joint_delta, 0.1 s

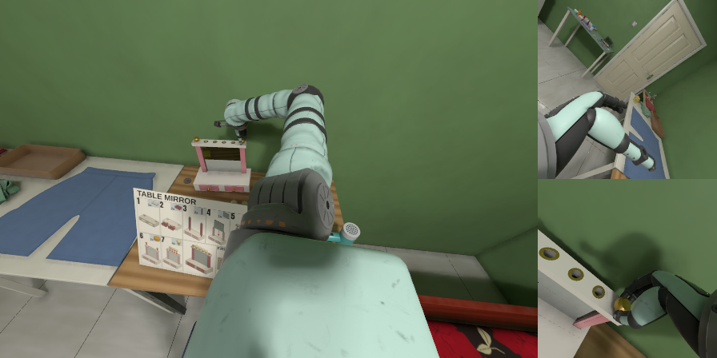R joints -33 96 8 77 82 -66 101, 255 -768 252, -1 1 -100, 5 -100 -1, 19, tips 12 24 104, 18 56 105, 4 56 104. L joints -1 23 -17 141 27 -56 131, 406 109 363, 48 -88 1, -84 -46 29, 81, tips 13 10 103, 18 -89 104, 3 -89 105. Torso joints 328. Base. Head -80 45. Camera 29 -81 720, 9 -70 -71, -98 -17 5

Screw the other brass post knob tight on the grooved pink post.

R762470315432566240772485t503516495i499488497m500496499 L499499499500498501499500 B500500500 E500500
